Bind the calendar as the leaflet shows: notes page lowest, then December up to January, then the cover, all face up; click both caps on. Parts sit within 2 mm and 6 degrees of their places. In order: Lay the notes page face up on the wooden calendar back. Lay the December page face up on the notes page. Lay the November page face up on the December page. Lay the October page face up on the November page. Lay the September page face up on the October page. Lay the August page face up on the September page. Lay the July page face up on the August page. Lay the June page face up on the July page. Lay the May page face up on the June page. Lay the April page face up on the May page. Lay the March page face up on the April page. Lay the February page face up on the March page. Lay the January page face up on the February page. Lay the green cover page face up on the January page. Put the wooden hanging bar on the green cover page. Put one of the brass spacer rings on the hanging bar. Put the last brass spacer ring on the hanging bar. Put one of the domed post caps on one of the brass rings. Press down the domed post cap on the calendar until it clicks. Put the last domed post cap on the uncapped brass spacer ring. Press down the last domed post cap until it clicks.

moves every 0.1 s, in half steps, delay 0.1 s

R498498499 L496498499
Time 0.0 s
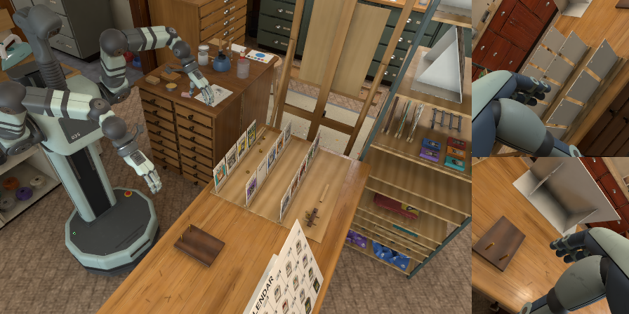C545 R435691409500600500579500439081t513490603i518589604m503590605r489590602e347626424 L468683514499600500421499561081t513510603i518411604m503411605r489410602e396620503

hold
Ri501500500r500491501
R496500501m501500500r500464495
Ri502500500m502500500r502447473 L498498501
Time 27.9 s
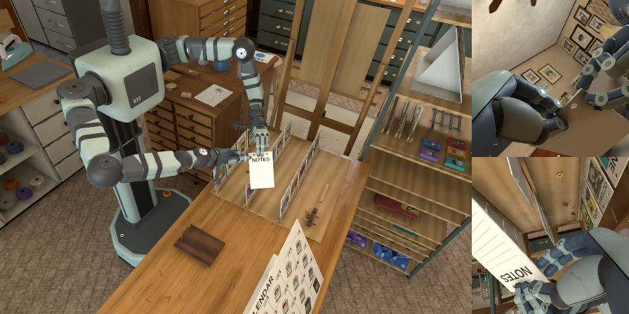C545 R519695443599497512493568573014t513526604i520553606m505553605r491534556e416655385 L529695447509564424492577563000t512467604i520457605m506457605r491464547e510631525

R499498502
hold
hold
Rt500503500i500495500m500497500
Rt500505500i500494500m500495500
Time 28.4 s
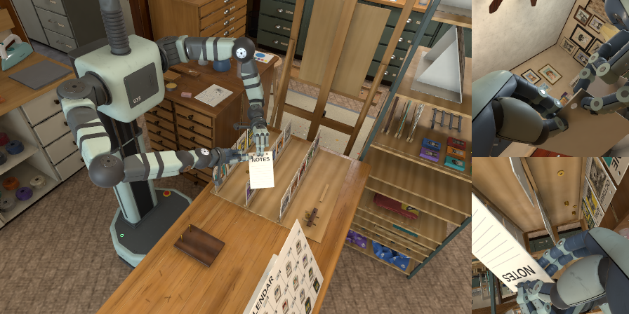C545 R520695443599497512493568573014t513526604i520553606m505552605r491534556e417655385 L529695447509564424492577563000t512467604i520457605m506457605r491464547e510631525

Ri500493499m500495500
Rt500504500i500493499m500495500
R498498499t500504500i500497500m500495500
Rt500504500i500500499m500495500
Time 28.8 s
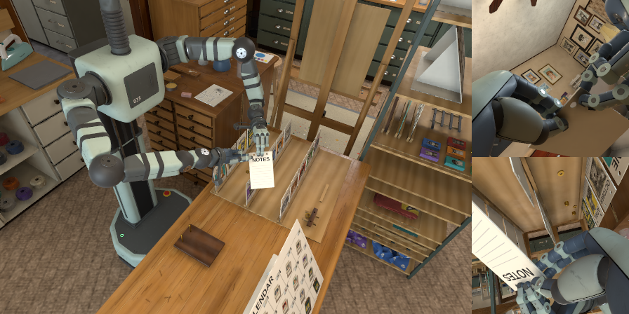C545 R520695443599497512493568573002t513531604i520545606m505546605r491534556e417655385 L529695447509564424492577563000t512467604i520456606m506457605r491464547e510631525

Rt500504500i500501500m500498500
Rt500504499i499496499m500498499
Rt501511495i499492498m500494496r500500498
Rt502517492i498489496m499490494
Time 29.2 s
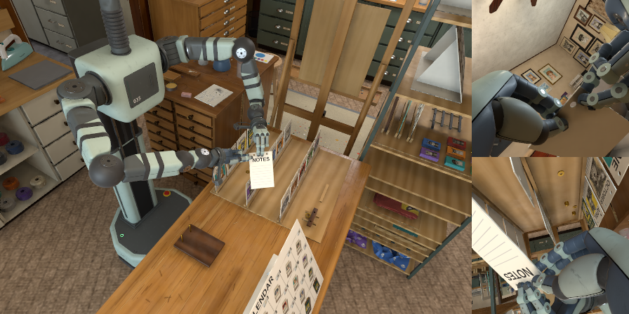C545 R520695443599497512493568573000t513533605i520545606m505545606r491534556e417655385 L529695447509564424492577563000t512467604i520456606m506457605r491464547e510631525

Rt502518491m499490494r500500497
Rt502518492
Ri497491496r500500498
Rr500500498
Rr500500498
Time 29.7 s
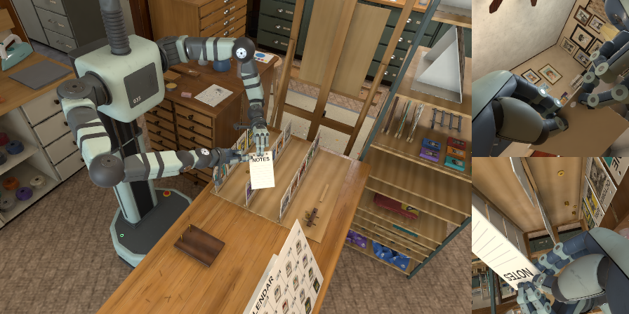C545 R520695443599497512493568573000t513534604i521543605m506544605r491534552e417655385 L529695447509564424492577563000t512466604i520456606m506457605r491464547e510631525

hold
Rr500500498
hold
Rr500498500
hold
Rr500498501
Rr500498501
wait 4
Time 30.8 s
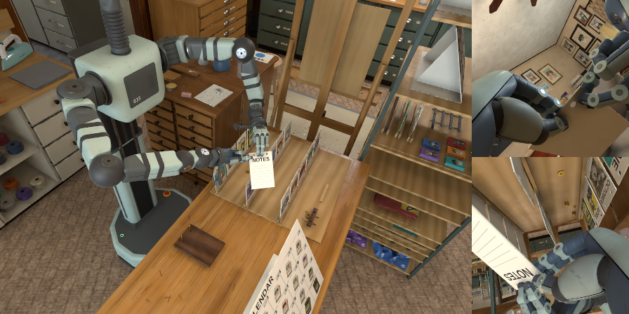C545 R520695443599497512493568573000t513534604i520543605m507544605r492530551e417655385 L529695447509564424492577563000t512466604i520456606m506457605r491464547e510631525

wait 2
R494500498 L494500498t500493498i499504499m499504499
R493502494 L493502494t499500500i500501500m500501500e501504504
R491504494 L491504494t500501500i500499500m500499500e502506509
R491504494 L491504494e502510507
R489504493 L489504493t500501499i500499499m500499499e501506504
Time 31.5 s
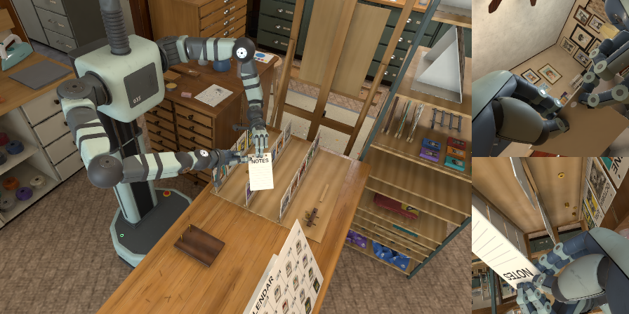C545 R519696442599497512493568573000t513534604i520543605m507544605r492530551e416656385 L528696446509564424492577563000t513468605i520455606m506456606r491464547e510632526

R488504491 L489500495i500499499m500499499e502506509
R488510484500498500500 L492492508502500501500t500505500i500495499m500495499e503498521
R484518475498496499500 L497482518501496502500t500508501i500489500m500490500r500501504
R468530456491490496500 L505482512506490508500t500511501i500489500m500488500
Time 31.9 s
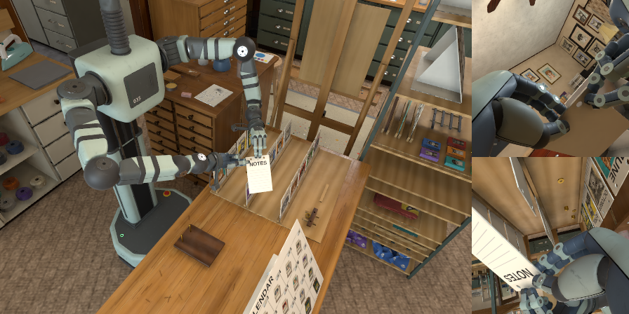C545 R517698439599497513492568573000t513534604i520543605m507544605r492530551e414656384 L527695446509565424491576564006t512471604i520451605m506452605r491464547e510632528

R452538438484482490500 L513488499512484511500t500512500i500489500m500488500r500501505
R441544427481476487500 L518494488513482514500i500493500m500492500r500501504
R437544426479474486500 L519500482512480516500t500504500r500501504
R436544428478474488500 L521500483512480518500
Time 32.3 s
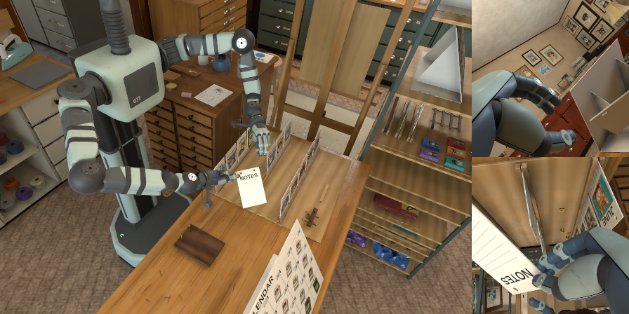C545 R507707426596493527488577563000t513534604i520543605m507544605r492530551e405656380 L530694446512571430477570568031t512483604i520439605m506439605r491466553e509625530

R440542429478474488500 L521500485512480516500
R442540429479474486500 L521500485514480516500
R442540429479474486500 L521500485514480516500
R438542428478474488500 L522500485512480516500
